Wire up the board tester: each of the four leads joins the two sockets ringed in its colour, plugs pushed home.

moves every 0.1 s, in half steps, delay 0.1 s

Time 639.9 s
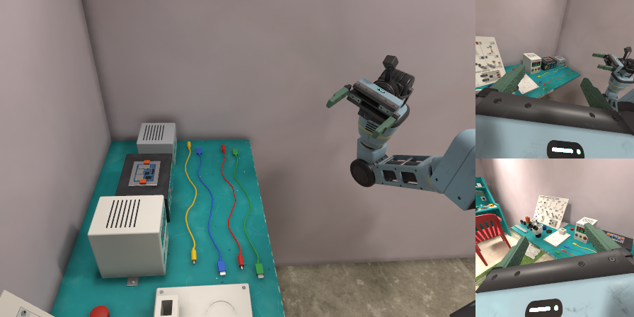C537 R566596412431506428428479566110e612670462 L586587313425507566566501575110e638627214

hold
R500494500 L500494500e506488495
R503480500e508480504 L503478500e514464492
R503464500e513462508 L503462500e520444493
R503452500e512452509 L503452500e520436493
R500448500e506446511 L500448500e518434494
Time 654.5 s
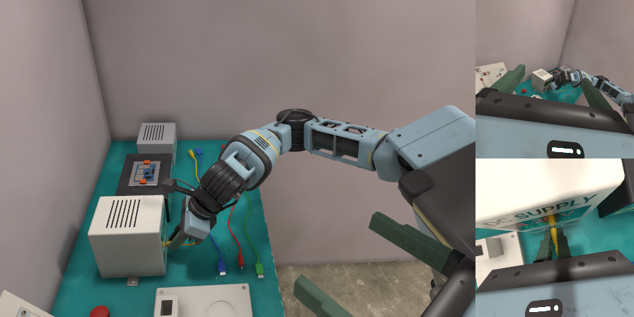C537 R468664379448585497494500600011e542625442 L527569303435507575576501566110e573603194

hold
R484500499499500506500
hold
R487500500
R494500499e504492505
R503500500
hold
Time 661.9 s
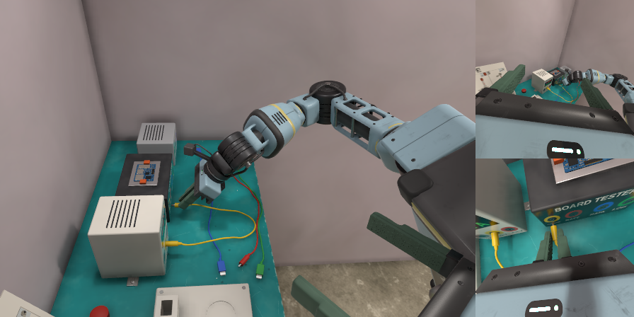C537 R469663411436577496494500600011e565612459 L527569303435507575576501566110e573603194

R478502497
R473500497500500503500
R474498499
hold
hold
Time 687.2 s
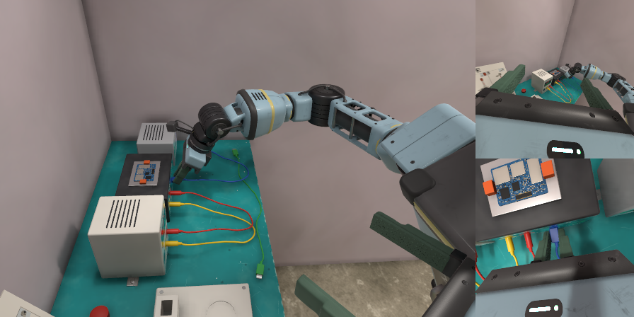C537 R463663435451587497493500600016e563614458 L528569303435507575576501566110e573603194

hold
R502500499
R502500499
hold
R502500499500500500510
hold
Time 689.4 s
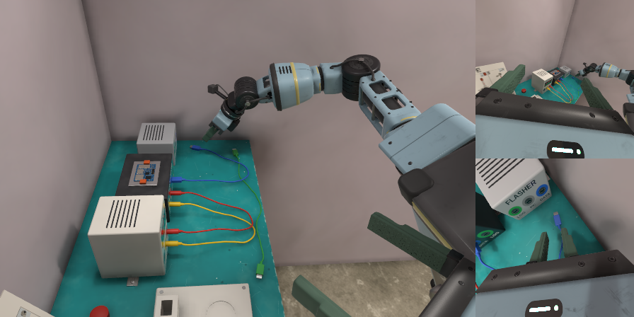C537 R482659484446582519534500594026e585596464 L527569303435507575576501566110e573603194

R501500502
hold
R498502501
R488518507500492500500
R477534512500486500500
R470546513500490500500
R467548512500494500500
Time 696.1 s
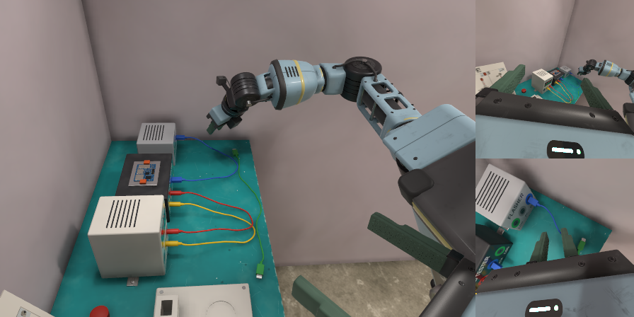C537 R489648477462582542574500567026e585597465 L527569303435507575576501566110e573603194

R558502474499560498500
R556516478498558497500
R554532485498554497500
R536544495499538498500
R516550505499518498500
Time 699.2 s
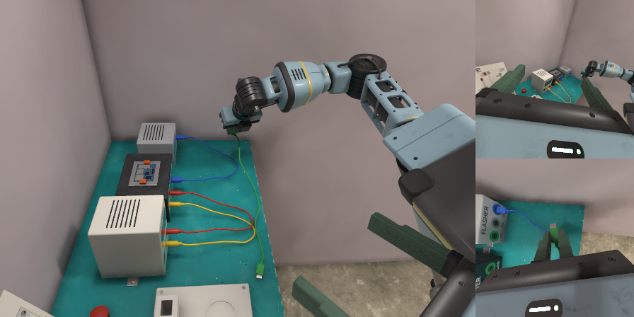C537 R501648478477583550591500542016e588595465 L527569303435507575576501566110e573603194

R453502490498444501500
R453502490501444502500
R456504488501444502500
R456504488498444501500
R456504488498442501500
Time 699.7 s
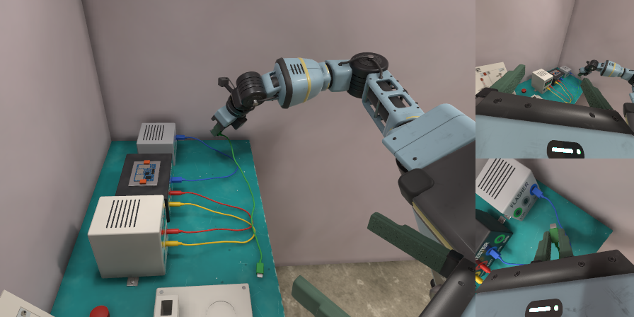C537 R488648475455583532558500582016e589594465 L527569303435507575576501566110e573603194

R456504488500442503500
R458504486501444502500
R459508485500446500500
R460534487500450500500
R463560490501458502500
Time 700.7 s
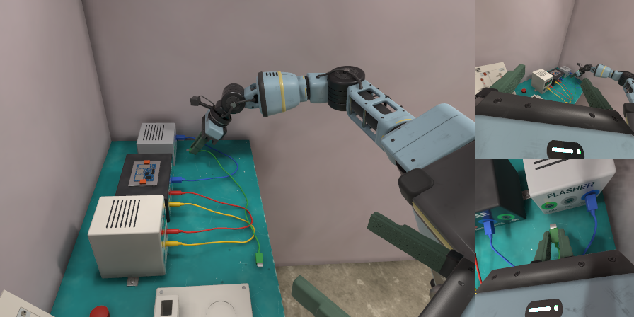C537 R471663470444583496493500600016e577603463 L527569303435507575576501566110e573603194

hold
R482498499
R460498497
R458500496
R466500498
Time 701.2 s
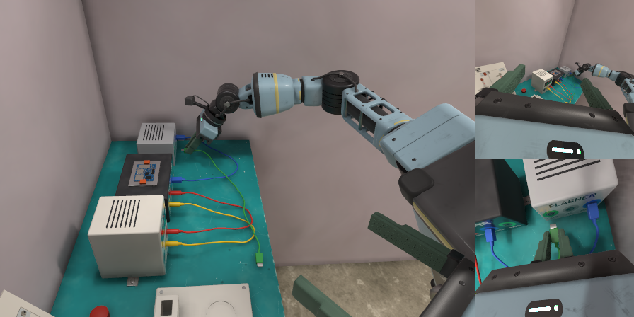C537 R466663470444583496493500600016e573606462 L527569303435507575576501566110e573603194

R472498499
R476500498
R476498498
R476500501
R477500499
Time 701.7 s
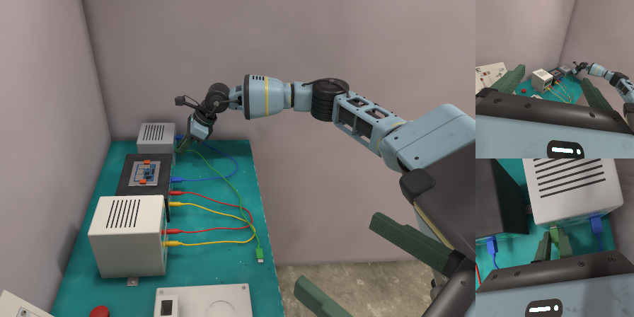C537 R460663469446584496493500600016e566611459 L528569303435507575576501565110e573603194

hold
hold
R496500501
R503500500
R504500499
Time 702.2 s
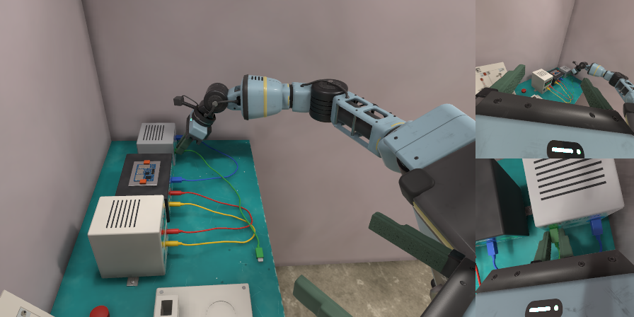C537 R460663469445583496493500600016e565611459 L527569303435507575576501566110e573603194

hold
hold
R502500499500498500510
hold
hold
hold
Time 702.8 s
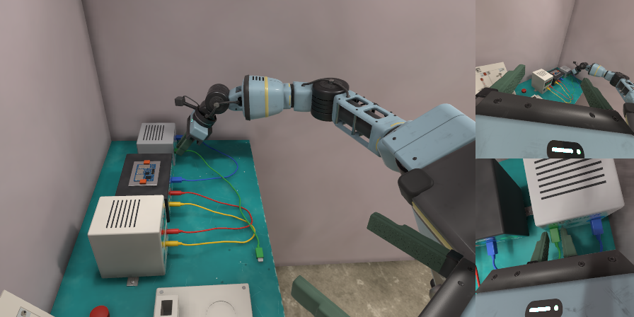C537 R460663469444583496493500600026e566610460 L527569303435507575576501566110e573603194

hold
hold
R510476500
R522450499500498500500
R540430483500488500500
R554430458502474499500
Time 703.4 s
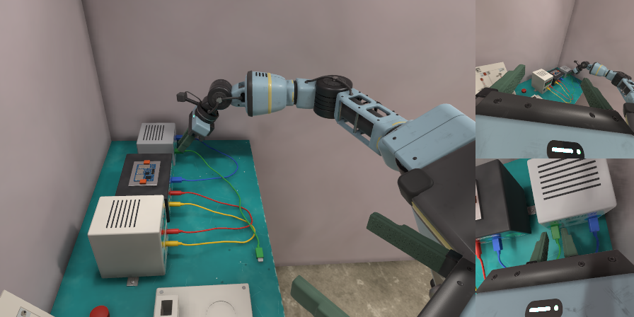C537 R463658469444583496492500600026e569608461 L527569303435507575576501566110e573603194

R561452430503460498500
R561482410502448496500e541482512
R561500400502444496500
R561502400500444497500
R564502401500442497500
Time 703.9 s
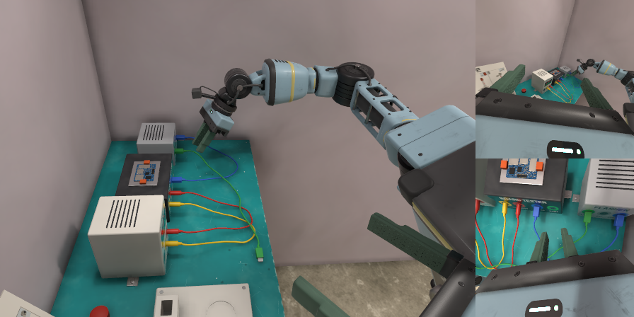C537 R478648450451584478456497590026e582600464 L527570303435507575576501566110e573603194

R565502402500442497500
R565502402502442496500
R563502404502442496500
R563502404502442496500
R566502404502442496500
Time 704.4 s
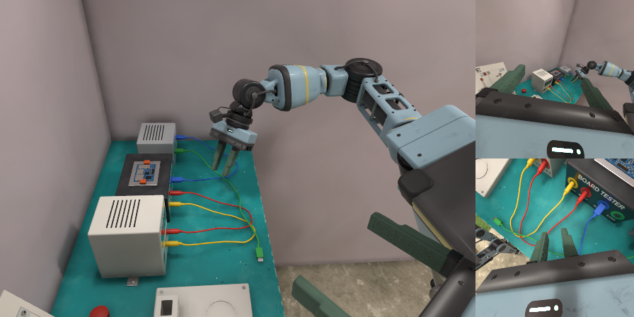C537 R495649423470586459416497555026e585598465 L527569303435507575576501566110e573603194

R566500407500442497500
R564504408500444497500
R559520409502448496500
R553536416503454498500
R534544442500472497500
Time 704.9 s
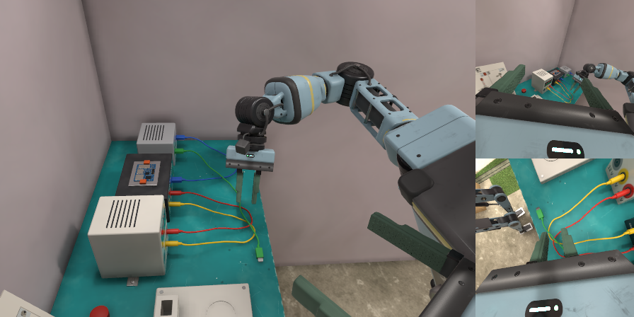C537 R512651397497588453400499505026e579601464 L527569303435507575576501566110e573603194

R516544468499488498500
R506526488
R500508497
hold
hold
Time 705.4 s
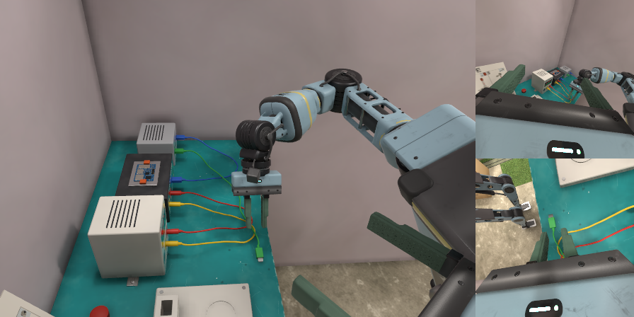C537 R517659389504588453400500491026e574605462 L527569303435507575576501566110e573603194

R508518491500502500500
R514536482
R512546476500502500500
R508546474
R506542478
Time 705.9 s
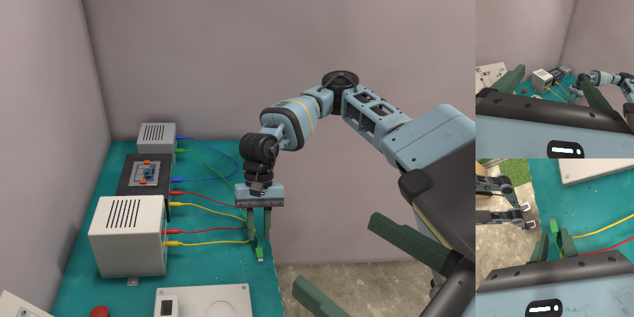C537 R519667385504588453400500492026e573606462 L527569303435507575576501566110e573603194

R504534482
R502524486
R500518490500500500474
R499510496
hold
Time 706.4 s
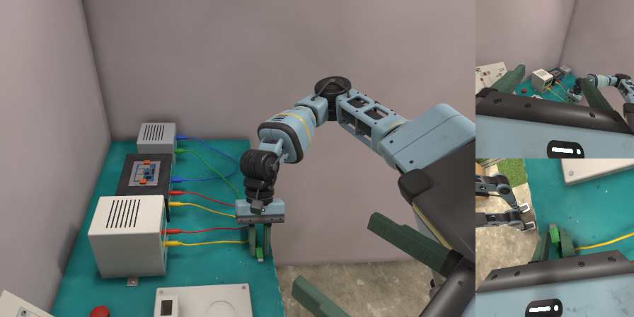C537 R520674381504588453400500492022e569610461 L527569303435507575576501566110e573603194

hold
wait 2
R502474506
R500440513
R494406522500502500500
R488392531500508500500
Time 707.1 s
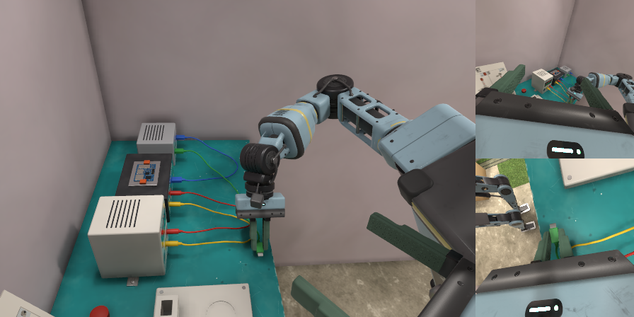C537 R519668382503588453400500493016e571608461 L527569303435507575576501566110e573603194

R471410551500526500500
R451442568500546500500e541478512
R440472577500556500500e537486510
R437494579501560502500
R438502581501560502500
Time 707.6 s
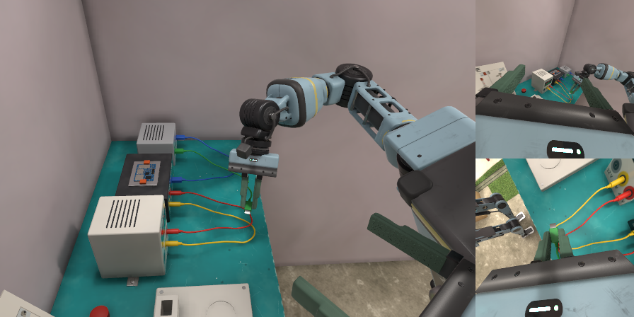C537 R510649397489588454403500523016e580601464 L527569303435507575576501566110e573603194

R439506580500560500500
R438504581500562500500
R438504581503562500500
R441504581503560500500
R442502583501560502500
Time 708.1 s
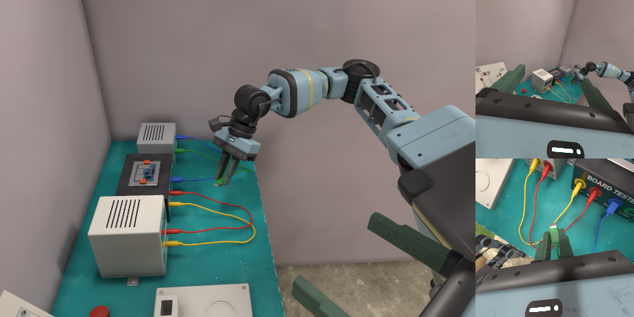C537 R495649417468588465427500569016e584599465 L527569303435507575576501566110e573603194

R442504583500560500500
R442508580500560500500
R445530573503556500500
R450556564503548500500
R466564538500528500500
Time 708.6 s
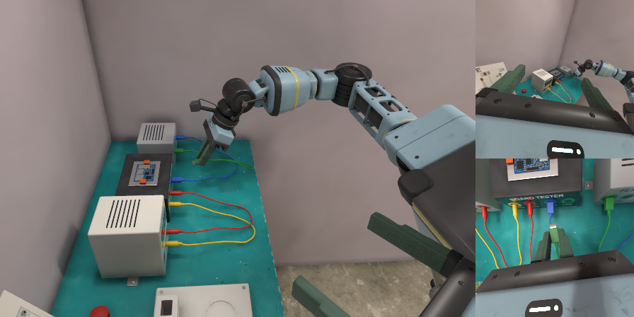C537 R478652442454588491481500598016e578602464 L527569303435507575576501566110e573603194

R484560512500510500500
R496536501
hold
hold
hold
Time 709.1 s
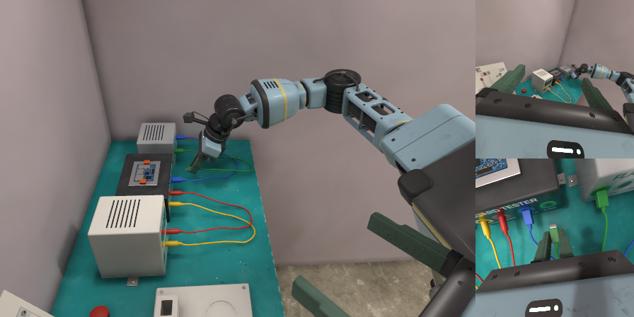C537 R473664447452588497493500600016e574605462 L527569303435507575576501566110e573603194

R480500497
R460502497
R458502496
R465500496
R472500496
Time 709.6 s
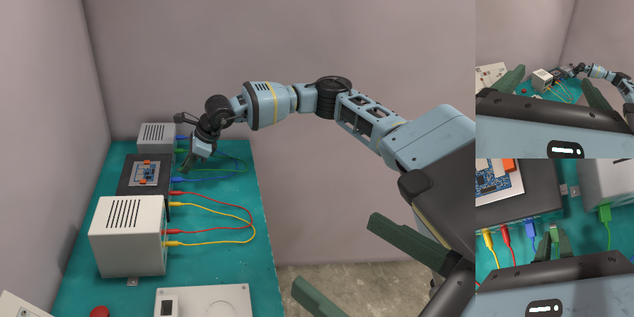C537 R466664446453588497493500600016e568609460 L527569303435507575576501566110e573603194

R476500498
R474500499e481502491
R472502499e480504490
hold
R483502500
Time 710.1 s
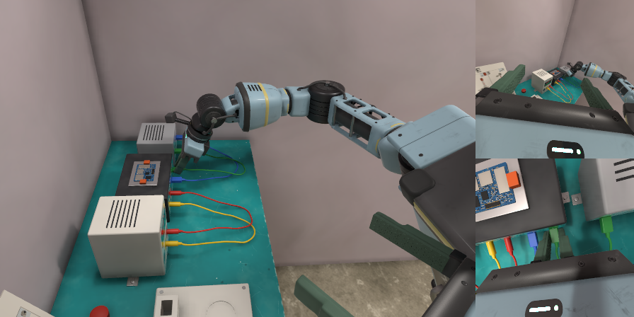C537 R462664446454589497493500600016e563612458 L528569303435507575576501565110e573603194

hold
hold
R493502500
R503502500
R504502499
hold
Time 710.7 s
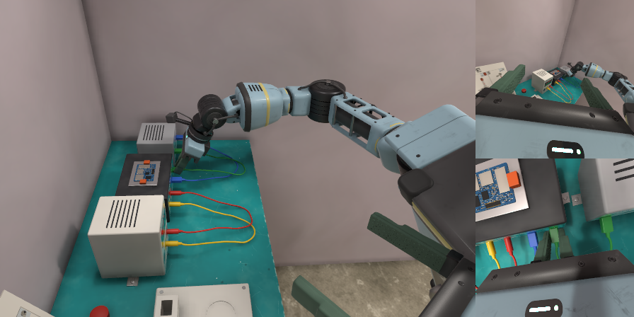C537 R462664446453588497493500600016e564611458 L527569303435507575575501566110e573603194

hold
R502500499500500500510
hold
hold
hold
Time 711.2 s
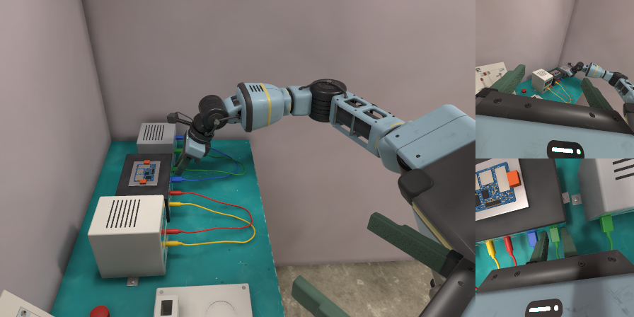C537 R462664446452588497493500600026e564611459 L527569303435507575576501566110e573603194

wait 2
R511472502
R524440502
R546412501500496503500
R567404500499494506540
R583404501499492508540
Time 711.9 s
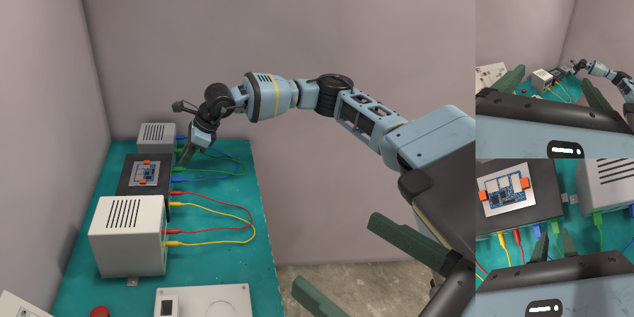C537 R468652446451587496492500600026e570606461 L527569303435507575576501566110e573603194

R590416498497490510540e601456520
R576436496499490508540e587466510
R555456497499492506540e562476504
R529480499498496501540
hold
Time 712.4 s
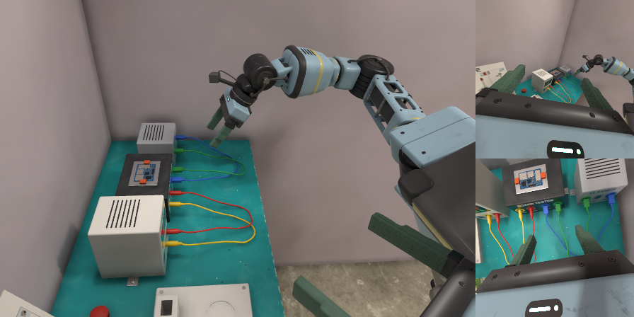C537 R489633445445583492485500599084e593595465 L527570303435507575576501565110e573603194

hold
R498500501500500500500
R500500500
hold
hold
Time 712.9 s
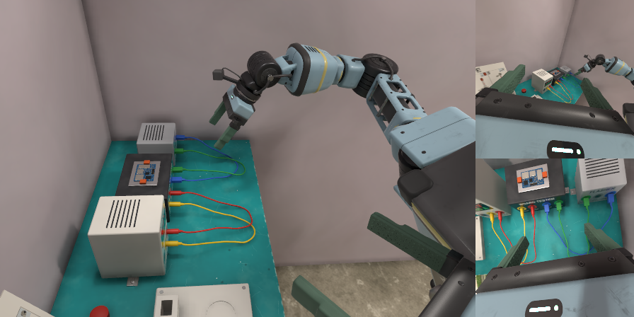C537 R490632445445583491485500599110e594595465 L527569303435507575576501566110e573603194

hold
hold
hold
hold
hold
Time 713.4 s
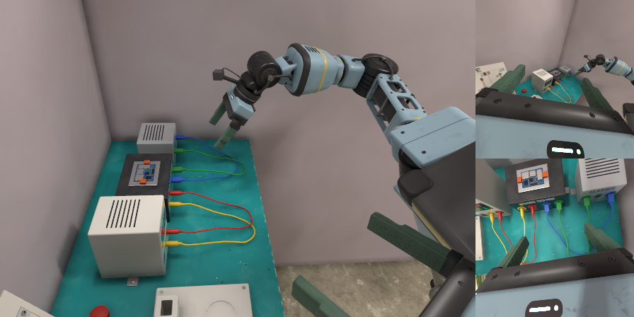C537 R490632445445583491485500599110e594595465 L527569303435507575576501566110e573603194

done
